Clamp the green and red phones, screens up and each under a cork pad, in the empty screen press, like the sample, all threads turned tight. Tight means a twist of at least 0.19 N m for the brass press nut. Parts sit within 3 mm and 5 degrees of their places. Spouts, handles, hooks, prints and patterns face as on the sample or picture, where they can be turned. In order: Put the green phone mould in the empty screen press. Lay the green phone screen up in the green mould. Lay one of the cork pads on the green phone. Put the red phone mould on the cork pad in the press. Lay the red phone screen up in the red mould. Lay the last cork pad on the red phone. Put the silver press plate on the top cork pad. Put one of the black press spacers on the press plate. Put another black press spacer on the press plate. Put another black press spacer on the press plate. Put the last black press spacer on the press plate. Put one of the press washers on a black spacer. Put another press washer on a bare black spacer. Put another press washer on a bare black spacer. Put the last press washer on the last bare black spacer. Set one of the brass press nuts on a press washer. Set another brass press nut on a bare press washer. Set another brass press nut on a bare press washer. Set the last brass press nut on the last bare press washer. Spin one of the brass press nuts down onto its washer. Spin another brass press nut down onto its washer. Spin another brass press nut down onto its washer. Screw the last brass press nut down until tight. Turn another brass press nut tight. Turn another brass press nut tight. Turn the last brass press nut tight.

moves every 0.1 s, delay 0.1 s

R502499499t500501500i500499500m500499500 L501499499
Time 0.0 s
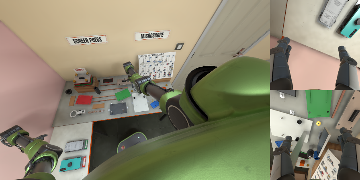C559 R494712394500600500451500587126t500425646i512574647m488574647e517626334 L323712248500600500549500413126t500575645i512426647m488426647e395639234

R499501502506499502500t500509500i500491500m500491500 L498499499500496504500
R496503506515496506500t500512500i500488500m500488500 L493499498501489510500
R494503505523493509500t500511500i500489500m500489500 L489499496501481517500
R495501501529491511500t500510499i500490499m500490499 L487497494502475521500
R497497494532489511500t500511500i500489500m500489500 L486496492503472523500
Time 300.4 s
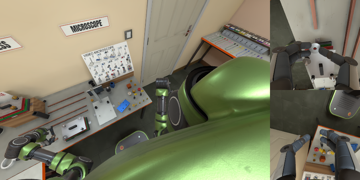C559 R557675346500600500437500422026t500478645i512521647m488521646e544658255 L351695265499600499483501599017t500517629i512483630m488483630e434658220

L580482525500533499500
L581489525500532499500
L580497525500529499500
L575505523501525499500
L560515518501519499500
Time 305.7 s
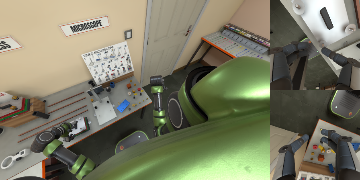C559 R547681357500600499444500417033t500474645i512524647m488524647e545659262 L387689269500600501512499599030t500524630i512477631m488477631e456658210

R447526552501480501500 L474477454499456500500
R447526552501479501500 L474477453499456500500
R446526552501479501500 L474477453499458500500
R447526553501479501500 L474477453499462501500
R447527553501479501500 L477480458499469501500
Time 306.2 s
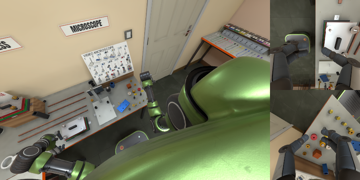C559 R526691377501600500468500405033t500474645i512524647m488524647e542658278 L377680251501600500456500590030t500524630i512477631m488477631e460658211

R448529552501480501500 L481484466499477501500
R451533548501482501500 L488489477
R457536543501485501500 L494494488500493500500
R468536532501488501500
R479533521501492500500
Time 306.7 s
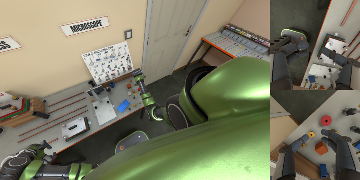C559 R506705398500600499494499400033t500474645i512524647m488524647e534653299 L371675240500600500434500575030t500524630i512477631m488477631e458658213

R489523510501495500500
hold
R499504501
hold
hold
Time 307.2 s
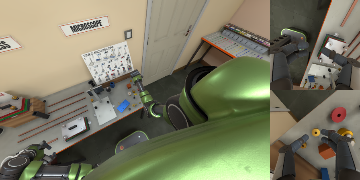C559 R503711400500600500498500400033t500474645i512524647m488524647e532652302 L371675240500600500434500575030t500524630i512477631m488477631e458658213

hold
R501500499
R501501499
R501502498500500501500
R501503498
R500503498
R500504498
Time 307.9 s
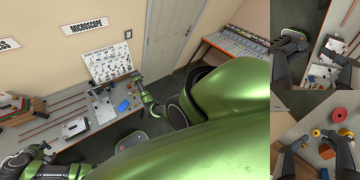C559 R503712400500600500498500400033t500474645i512524647m488524647e533652301 L371675240500600500434500575030t500524630i512477631m488477631e458658213

R500505499
R500505499
R500506499
R501506499
R501506499
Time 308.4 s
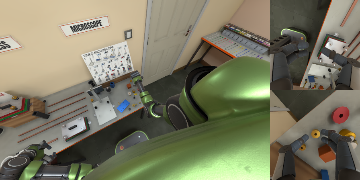C559 R503715400500600500498500400033t500474645i512524647m488524647e533652301 L371675240500600500434500575030t500524630i512477631m488477631e458658213

R501506499
R500506500
R500506500
R500505499
R501504499
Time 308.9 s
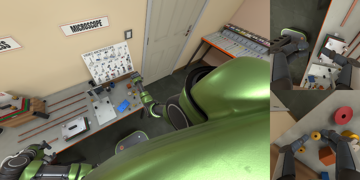C559 R503717400499600500498500400033t500474645i512524647m488524647e532652302 L371675240500600500434500575030t500524630i512477631m488477631e458658213

hold
hold
hold
R500499499
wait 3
Rt500505500i500494500m500495500
R501499499500501500500
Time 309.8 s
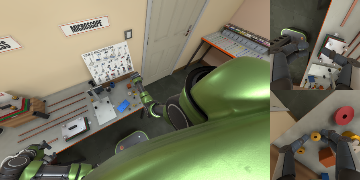C559 R503718400500600500498500400032t500475645i512524647m488524647e532652302 L371675240500600500434500575030t500524630i512477631m488477631e458658213

Rt500505500i500494500m500495500
Rt500505500i500494500m500495500
Rt500505500i500494500m500495500
Rt500502500i500494500m500498500
Rt500503499i500497499m500498499
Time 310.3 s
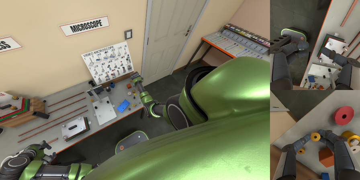C559 R503718400500600500497500400020t500480646i512517647m488518647e532652302 L371675240500600500434500575030t500524630i512477631m488477631e458658213

Rt500508497i500494497m500494498
R500498500t500514494i500491495m500491496
R500496500m500491497
R500492500t500513495i500490496m500490496
R500489499
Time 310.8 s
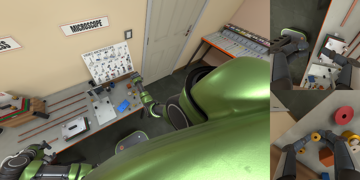C559 R503717400500600500497500400017t500482645i512516646m488518646e532652302 L371675240500600500434500575030t500524630i512477631m488477631e458658213

Rm500489497
R501494499
hold
hold
hold
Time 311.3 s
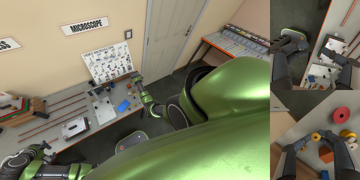C559 R503715400500600500497500400017t500482645i512516646m488518647e533652301 L371675240500600500434500575030t500524630i512477631m488477631e458658213

R498483497500498500500
R494467492500496500500
R483451481500494500500
R472446468500492500500
R461449455500490500500
R453458445500488500500
